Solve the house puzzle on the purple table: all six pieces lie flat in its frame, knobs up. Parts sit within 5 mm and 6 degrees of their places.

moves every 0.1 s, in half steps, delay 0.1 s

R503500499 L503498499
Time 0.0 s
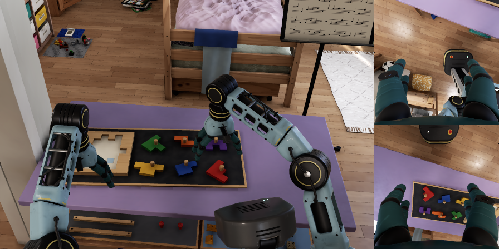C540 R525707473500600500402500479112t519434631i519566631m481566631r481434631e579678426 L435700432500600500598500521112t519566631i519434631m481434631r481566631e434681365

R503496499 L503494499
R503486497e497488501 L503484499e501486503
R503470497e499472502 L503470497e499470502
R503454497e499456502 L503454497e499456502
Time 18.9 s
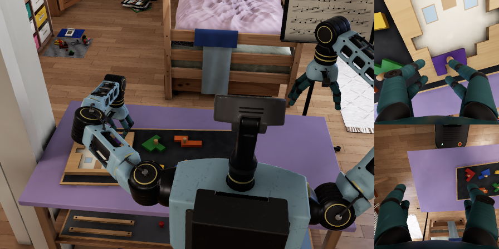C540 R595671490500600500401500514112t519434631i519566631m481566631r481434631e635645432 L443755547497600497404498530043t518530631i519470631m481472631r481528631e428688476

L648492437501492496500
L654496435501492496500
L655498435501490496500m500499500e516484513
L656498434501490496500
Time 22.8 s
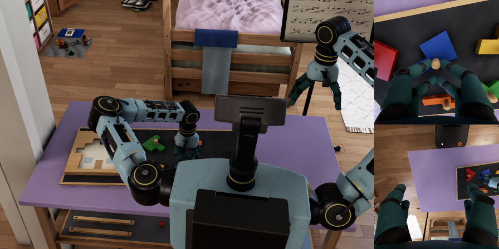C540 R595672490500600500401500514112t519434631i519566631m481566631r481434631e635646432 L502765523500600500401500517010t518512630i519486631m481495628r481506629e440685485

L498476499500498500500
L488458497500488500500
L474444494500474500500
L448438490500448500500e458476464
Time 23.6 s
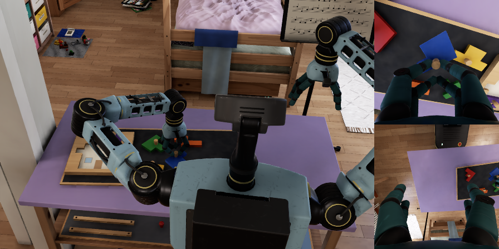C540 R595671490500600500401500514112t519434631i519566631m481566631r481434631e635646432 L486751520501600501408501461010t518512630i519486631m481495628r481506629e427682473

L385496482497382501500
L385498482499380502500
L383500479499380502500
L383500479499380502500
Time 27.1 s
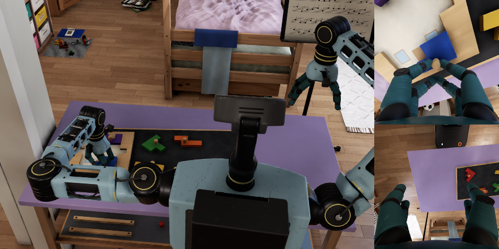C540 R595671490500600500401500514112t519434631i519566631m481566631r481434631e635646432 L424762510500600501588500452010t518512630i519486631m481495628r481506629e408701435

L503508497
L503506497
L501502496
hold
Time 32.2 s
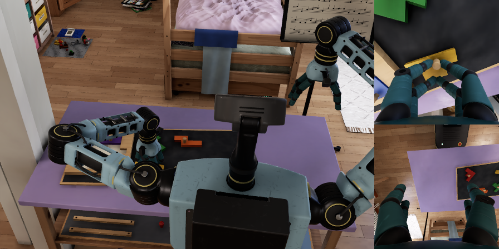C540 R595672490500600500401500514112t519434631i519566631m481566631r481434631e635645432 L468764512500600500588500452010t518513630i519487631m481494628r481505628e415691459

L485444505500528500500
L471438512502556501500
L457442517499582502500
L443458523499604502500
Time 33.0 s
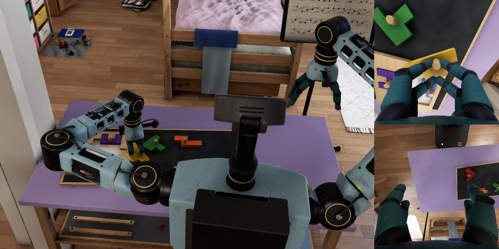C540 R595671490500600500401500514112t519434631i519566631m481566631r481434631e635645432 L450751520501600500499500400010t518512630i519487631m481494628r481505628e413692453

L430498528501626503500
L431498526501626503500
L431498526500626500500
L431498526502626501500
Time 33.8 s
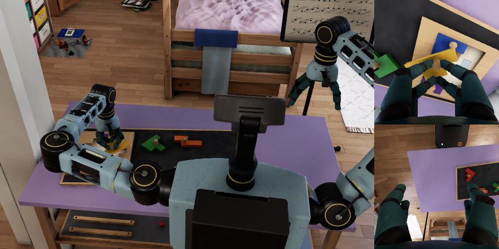C540 R595672490500600500401500514112t519434631i519566631m481566631r481434631e635645432 L428752529501600500401501483010t518512630i519487631m481494628r481505628e413692454

L446520521501600503500
L462528515501572503500
L477534508502544501500
L492528503502522501500
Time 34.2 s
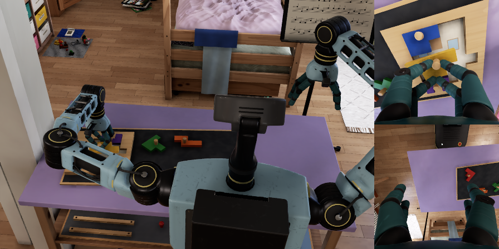C540 R595671490500600500401500514112t519434631i519566631m481566631r481434631e635645432 L420756532500600500405500530010t518512630i519487631m481494628r481505628e414692456

L498520499
hold
hold
hold
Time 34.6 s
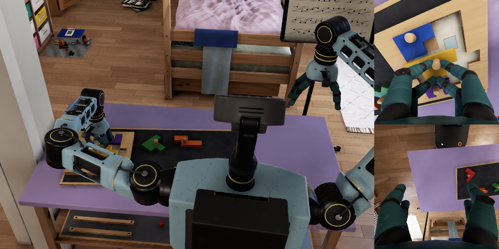C540 R595671490500600500401500514112t519434631i519566631m481566631r481434631e635645432 L420759533500600500406500534010t518512630i519487631m481494628r481505628e414693457

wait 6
L503498497500498500500
L503502497
L503506497
L501510498
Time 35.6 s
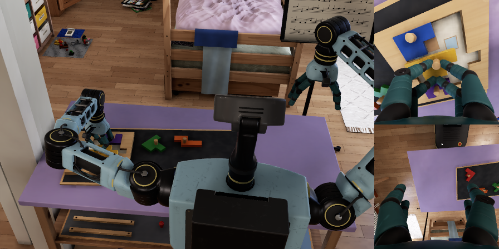C540 R595671490500600500401500514112t519434631i519566631m481566631r481434631e635645432 L420760532500600500406500533010t518512630i519487631m481494628r481505628e414693457

L501510498
L501510498
L503510497
L503510497
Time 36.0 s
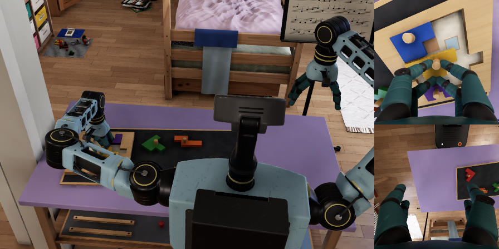C540 R595671490500600500401500514112t519434631i519566631m481566631r481434631e635645432 L420762532500600500406500533010t518512630i519487631m481494628r481505628e414693457

L503506497
L503504497
hold
hold
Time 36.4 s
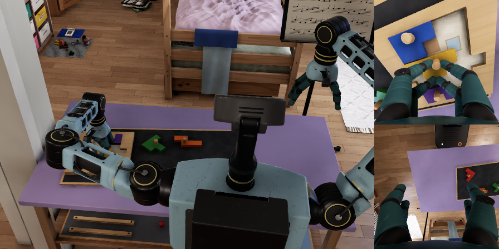C540 R595671490500600500401500514112t519434631i519566631m481566631r481434631e635645432 L420763532500600500406500533010t518513630i519487631m481494628r481505628e414693457

hold
L501496498t500490496i500516493m500509496r500491496
L501494498t500497499i500505498m500503499r500497499
L501490498t500501500i500499500m500499500r500501500
L503486497t500503500i500497500m500497500r500503500
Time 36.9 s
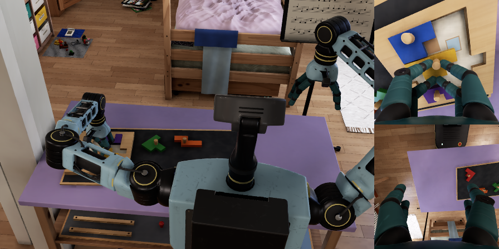C540 R595671490500600500401500514112t519434631i519566631m481566631r481434631e635645432 L420762532500600500406500533013t518514631i519485631m481493628r481507628e414693457

L511472500500498500500t500505500i500495500m500495500r500505500
L523460503500496500500t500517500i500484500m500482502r500519502
L555456514500490500500t500518500i500486500m500481502r500519502
L590460523500484500500t500511500i500490500m500483502r500517502
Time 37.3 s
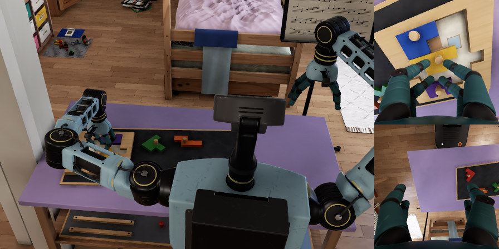C540 R595671490500600500401500514112t519434631i519566631m481566631r481434631e635645432 L426756534500600500404500529041t518530631i519472631m481478630r481522630e414692457

L623474532500478500500t500503500r500510501e533474557
L644486539500474500500m500495501
L656494541500472500500
L660496543500470500500
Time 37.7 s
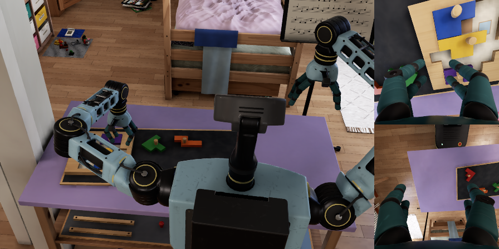C540 R595672490500600500401500514112t519434631i519566631m481566631r481434631e635645432 L450754541499600500401499515044t518530631i519471631m481471631r481529631e421688468

L662498542501470498500m500499500e580480584
L662498542501470498500
L662500542501470498500
L660500541501472498500
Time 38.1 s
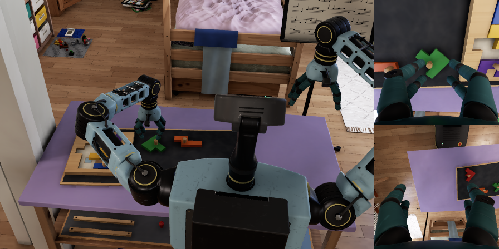C540 R595671490500600500401500514112t519434631i519566631m481566631r481434631e635645432 L473754547499600499400499499044t518530631i519471631m481470631r481529631e436685482

L648506538503474499500
L629514533503478499500e605508551
L592522524503484499500
L557526514503490499500
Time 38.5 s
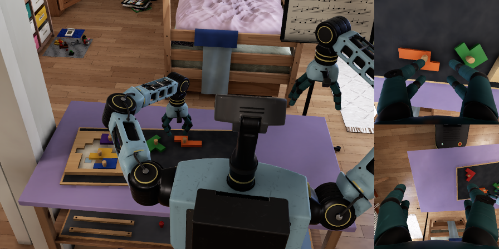C540 R595672490500600500401500514112t519434631i519566631m481566631r481434631e635645432 L496756554499600499401499485044t518530631i519471631m481470631r481529631e453687492

L526524506
L508518501
hold
hold
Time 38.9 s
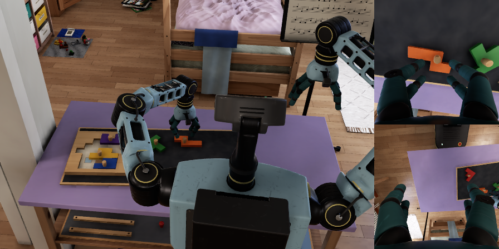C540 R595671490500600500401500514112t519434631i519566631m481566631r481434631e635646432 L499760555499600500401499483044t518530631i519471631m481470631r481529631e456688493

hold
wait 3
L496500499
hold
hold
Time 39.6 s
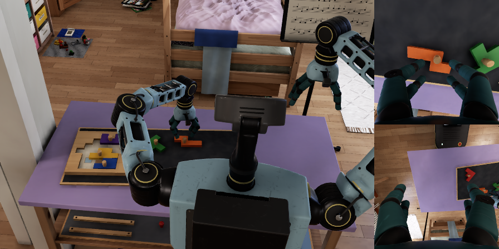C540 R595672490500600500401500514112t519434631i519566631m481566631r481434631e635646432 L499760555500600500401500483044t518530631i519471631m481470631r481529631e456688493

hold
hold
L499508497t500489500i500512500m500512500r500489500
L499518497
L501526498t500488500i500512500m500512500r500488500
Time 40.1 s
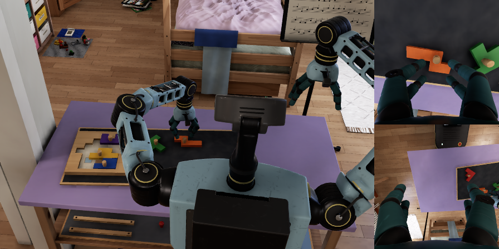C540 R595672490500600500401500514112t519434631i519566631m481566631r481434631e635646432 L499762555499600500401499483026t518521631i519479631m481479631r481521631e456689493

L501528498t500488500i500512500m500512500r500488500
L501520498501498498500t500499499i500503499m500503499r500498499
L499512497t500494498i500510497m500510497r500491497
Lt500499500i500502500m500502500r500499500
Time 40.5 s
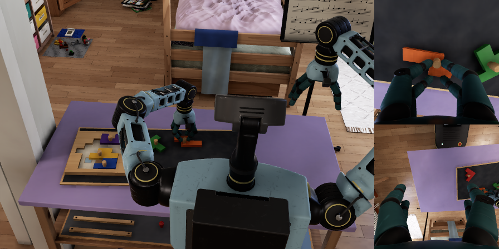C540 R595672490500600500401500514112t519434631i519566631m481566631r481434631e635646432 L499765555500600500402500482012t518515630i519486630m481488630r481513630e456691493

L499500497500500500500t500493499i500510497m500509497r500491498
Lt500489496i500516493m500514494r500486494
Lt500486494i500521490m500517491r500482492
Lm500513493r500487493
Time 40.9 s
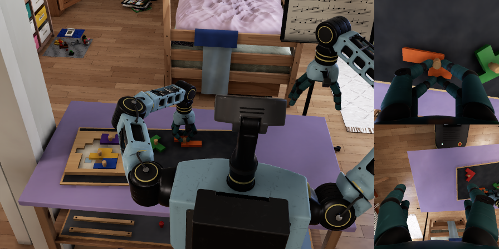C540 R595672490500600500401500514112t519434631i519566631m481566631r481434631e635646432 L499765555500600500402500483010t518513630i519487630m481495628r481506628e456691493

Lm500512494r500488494
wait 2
L499488497
L499476497500498500500
L491458496500488500500
L479444494500472500500
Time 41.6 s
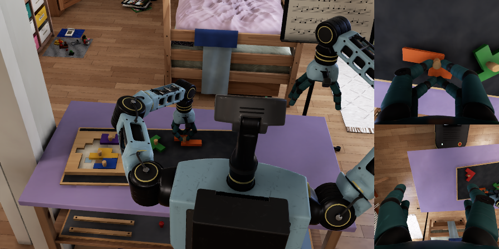C540 R595672490500600500401500514112t519434631i519566631m481566631r481434631e635646432 L499762555500600500402500481010t518513630i519487631m481495628r481506628e456690493

L460438488500444500500e467466485
L438442482500416500500e453462477
L423456478500394500500e443470471
L413474476500382500500e440480467
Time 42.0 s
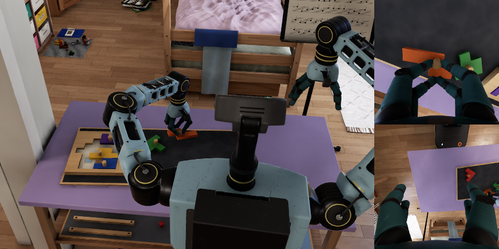C540 R595672490500600500401500514112t519434631i519566631m481566631r481434631e635645432 L490753552500600501419500442010t518513630i519487631m481495628r481506628e448684489

L409488474498376499500e440486463
L407494473498374499500
L407498473498372499500
L407500473500372500500
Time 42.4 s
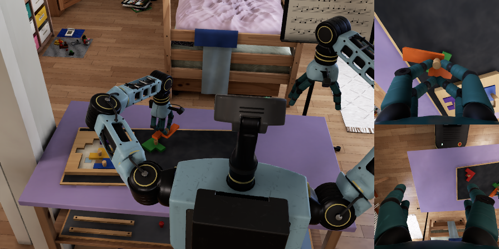C540 R595672490500600500401500514112t519434631i519566631m481566631r481434631e635645432 L474751548500600500480500402010t518513630i519487631m481495628r481506628e437682482

L409498474500372500500e451500461
L409498474500372500500
L409498474500372500500e453516457
L410500472499372502500e456520459
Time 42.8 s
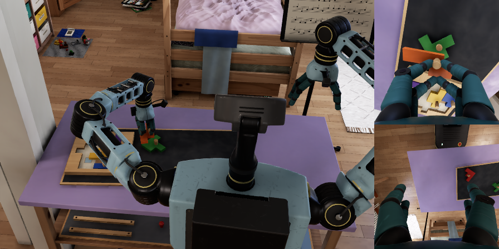C540 R595672490500600500401500514112t519434631i519566631m481566631r481434631e635645432 L456751544500600501560500420010t518513630i519487631m481495628r481506628e428683474

L409500474497374501500e463514459
L409498474500374500500
L413498476500378500500
L421502477499388502500
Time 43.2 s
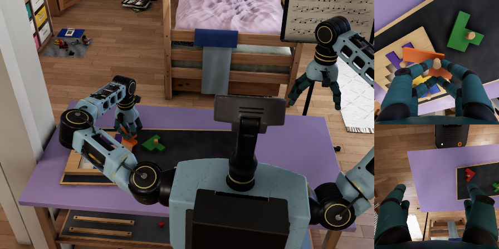C540 R595671490500600500401500514112t519434631i519566631m481566631r481434631e635645432 L441751540501600500598499482010t518513630i519487631m481495628r481506628e421686467

L438510482499412502500
L458522487499440502500
L478532491500466500500
L491534494
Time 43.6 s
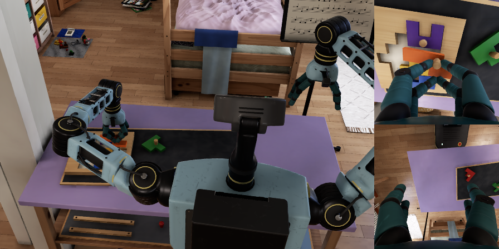C540 R595671490500600500401500514112t519434631i519566631m481566631r481434631e635645432 L434755538500600500599500515010t518513630i519487631m481495628r481506628e418688463

L499528497
L501520498
hold
hold
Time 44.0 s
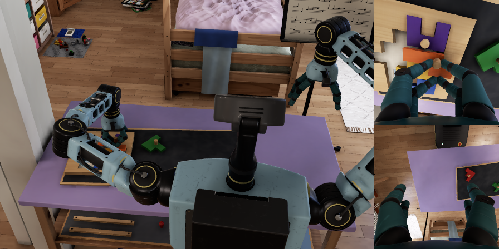C540 R595671490500600500401500514112t519434631i519566631m481566631r481434631e635645432 L433759538500600500598500518010t518513630i519487631m481495628r481506628e418689464

hold
hold
hold
hold
L503496497
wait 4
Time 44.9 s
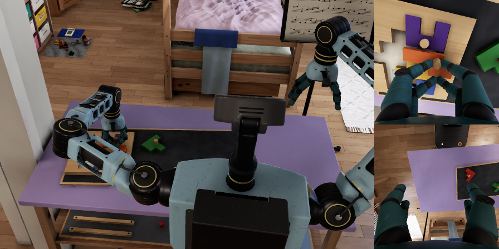C540 R595671490500600500401500514112t519434631i519566631m481566631r481434631e635645432 L434759538500600500598500517010t518513630i519487631m481495628r481506628e418689464

L501500498
L501502498499500502500
L501506498
L501508498
L501510498
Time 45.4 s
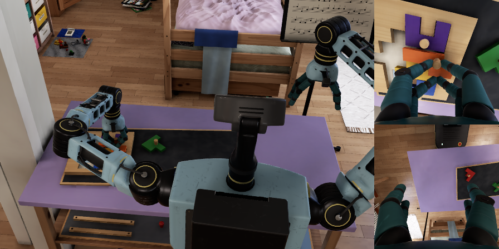C540 R595671490500600500401500514112t519434631i519566631m481566631r481434631e635645432 L434760538500600500598500517010t518513630i519487631m481495628r481506628e418689464

L501510498
L501512498
L501512496
L503508497
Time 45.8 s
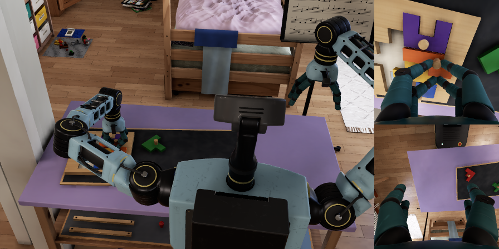C540 R595671490500600500401500514112t519434631i519566631m481566631r481434631e635645432 L434763538500600500598500517010t518513630i519487631m481495628r481506628e419690464

L503504497
hold
L501500498
hold
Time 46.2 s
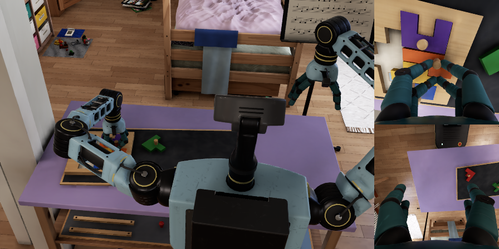C540 R595671490500600500401500514112t519434631i519566631m481566631r481434631e635645432 L434763538500600500598500517010t518513630i519487630m481495628r481506628e419690464

hold
Lt500490497i500516493m500509496r500491496
L501496498t500497499i500506498m500503499r500497499
L501492498t500501500i500499500m500499500r500501500
L503486499t500503500i500497500m500497500r500503500
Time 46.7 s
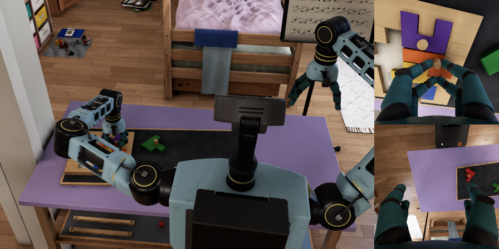C540 R595671490500600500401500514112t519434631i519566631m481566631r481434631e635645432 L434763538500600500598500517012t518514631i519486631m481494628r481507628e419690464

L505472498500502500500t500505500i500495500m500495500r500505500
L512462498500508500500t500517500i500484500m500481502r500518502
L535460503500526500500t500513500m500481502r500519502
L565466509500548500500i500489500m500483502r500517502
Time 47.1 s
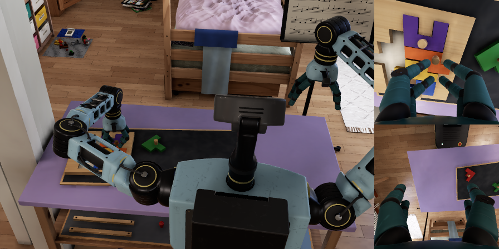C540 R595671490500600500401500514112t519434631i519566631m481566631r481434631e635645432 L436758538500600500599500512036t518527631i519475631m481481630r481519630e419689464

L605476518500578500500m500490501
L633488523500600500500
L642500523500606500500
L630510520500596500500e555490557
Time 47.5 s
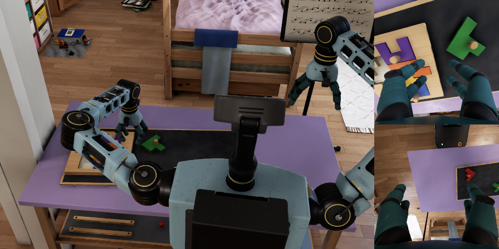C540 R595672490500600500401500514112t519434631i519566631m481566631r481434631e635645432 L458755542499600500589501455043t518529631i519470631m481471631r481529631e425687473

L594518512501570498500r500501500
L560522507501544498500
L527520502
L511514500501508498500
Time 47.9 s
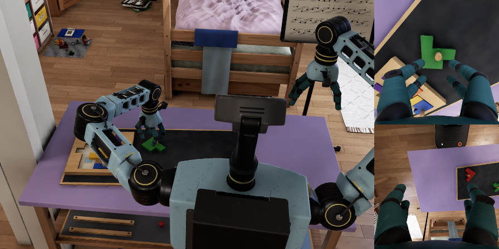C540 R595672490500600500401500514112t519434631i519566631m481566631r481434631e635645432 L468759544499600500574500433043t518529631i519470631m481471631r481529631e431687479

hold
L501502498
hold
hold
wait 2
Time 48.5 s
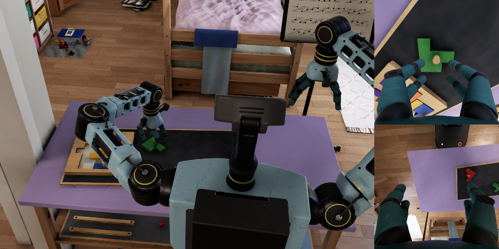C540 R595672490500600500401500514112t519434631i519566631m481566631r481434631e635645432 L468760544500600500574500433043t518529631i519470631m481471631r481529631e431687479

L499500497
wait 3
L501508498t500495500i500506500m500505500r500495500
L501518498t500489500i500512500m500511500r500489500
L501526498t500489500i500512500m500511500r500489500
L501528498t500489500i500512500m500511500r500489500
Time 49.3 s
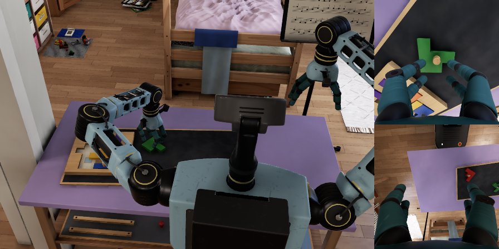C540 R595671490500600500401500514112t519434631i519566631m481566631r481434631e635645432 L468763544500600500574500433026t518521631i519479631m481479631r481522631e431688479

L499520497t500490500i500511500m500511500r500489500
Lt500498500i500505499m500504499r500496499
Li500501500m500503500r500497500
L501500498t500498499i500504498m500502499r500498499
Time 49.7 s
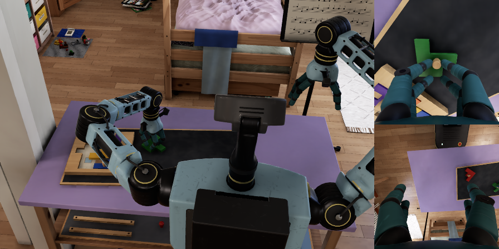C540 R595671490500600500401500514112t519434631i519566631m481566631r481434631e635645432 L468765544500600500574500433013t518515631i519485631m481487630r481514630e432689479

L501500498t500491498i500512496m500510497r500490497
Lt500487495i500520491m500517492r500483492
Lt500486494i500522490m500518491r500482491
Lt500486494m500513493r500487493
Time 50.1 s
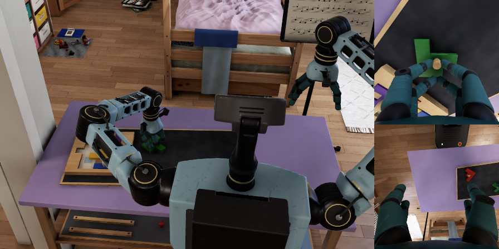C540 R595671490500600500401500514112t519434631i519566631m481566631r481434631e635645432 L468765544500600500574500433011t518514631i519487631m481494628r481507628e432689479

Lm500512494r500488494
Lt500489496i500519492m500509496r500491496
Lt500493498i500513495m500503499r500497499
Lt500495498i500510496m500501500r500499500
Lt500494498
hold
L501494498
L501484498
L493468495500498500500
L479450487500492500500
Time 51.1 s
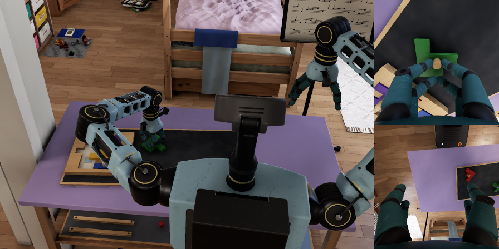C540 R595672490500600500401500514112t519434631i519566631m481566631r481434631e635645432 L468763544500600500574500433011t518514631i519487631m481493628r481507628e431689479

L450440474500482500500
L416438457500468500500t500493498i500512496m500503499r500497499e445488439
L383448442500456500500t500491497i500514495m500505498r500495498e433496419
L362466431498448499500t500490496i500516493m500507496r500493496
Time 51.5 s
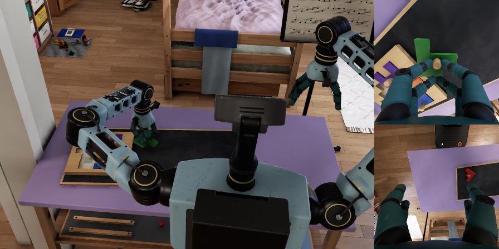C540 R595672490500600500401500514112t519434631i519566631m481566631r481434631e635646432 L456753538500600501584500446011t518514631i519487631m481494628r481507628e422687469

L351482425498444499500t500489495i500518492m500509495r500491495
L348494423497442501500t500488495i500520491m500511495r500489495
L351498425497444501500t500487494i500522489m500512494r500488494
L357502427497446501500
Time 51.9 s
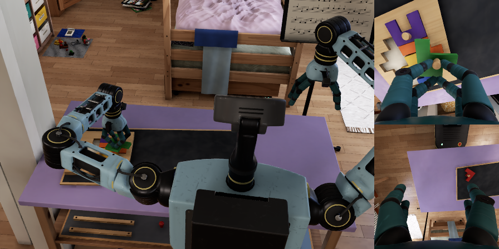C540 R595671490500600500401500514112t519434631i519566631m481566631r481434631e635646432 L430751526501600501597499476010t518513630i519487631m481495628r481506628e412693451

L378508438499454502500
L409516453499464504500
L444526469499478504500
L472534484499488502500
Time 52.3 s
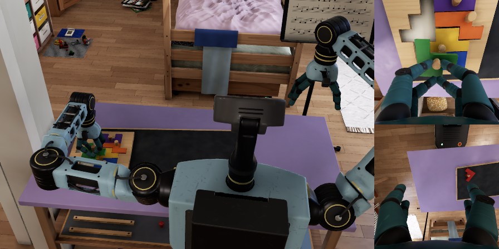C540 R595671490500600500401500514112t519434631i519566631m481566631r481434631e635646432 L412755517500600501600500499010t518513630i519487631m481495628r481506628e409698441

L490534494t500489496i500519491m500509496r500491496
L497526497t500494498i500513495m500503499r500497499
L501514496i500512495m500502499r500498499
Lt500494498i500511495m500501499r500498499
